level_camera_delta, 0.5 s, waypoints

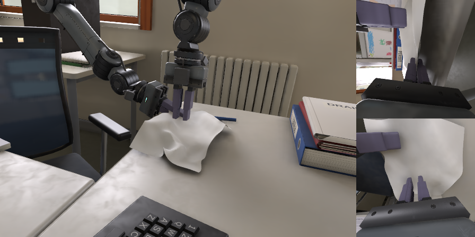R 25 231 627, -4 99 -13, 95 0 -32, 16. L 27 270 724, 85 31 -42, -28 95 14, 6. Base. Camera 291, 3 36 93, 100 -7 0

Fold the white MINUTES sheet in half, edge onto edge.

R490540480500501500500 L501500501500500500494 B500500500
